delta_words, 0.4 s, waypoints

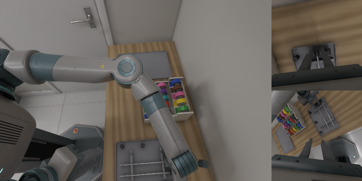R -148 474 14, 29 91 30, -51 41 -76, 36. L 148 729 2, 7 100 1, 7 0 -100, 34. Base. Camera 1556, -3 88 48, 100 3 0

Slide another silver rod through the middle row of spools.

R away 1 L right 0 tipaway 0 close 34 B500500500
